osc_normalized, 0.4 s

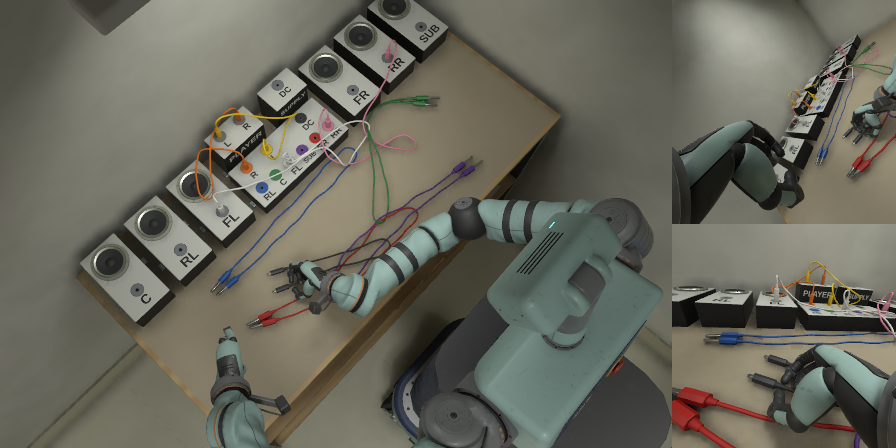R 535 197 2, 29 56 -78, 88 -47 -2, 3, tips 15 28 91, 15 51 92, 6 36 62. L 475 387 230, 23 -13 -97, -84 48 -26, 12, tips 14 -22 90, 14 -57 91, 5 -37 62. Base. Camera 216 390 1421, 23 -25 -94, -73 -68 0

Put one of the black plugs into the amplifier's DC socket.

[0.020, 0.035, -0.020, -0.011, -0.007, 0.001, 0.91, 0.000, 0.000, 0.000, 0.000, 0.000, 0.000, 0.000, 0.000, 0.000, 0.000, 0.000, 0.000, 0.000, 0.000, 0.000, 0.69, 0.000, 0.000, 0.000, 0.000, 0.000, 0.000, 0.000, 0.000, 0.000, 0.000, 0.000, 0.000]
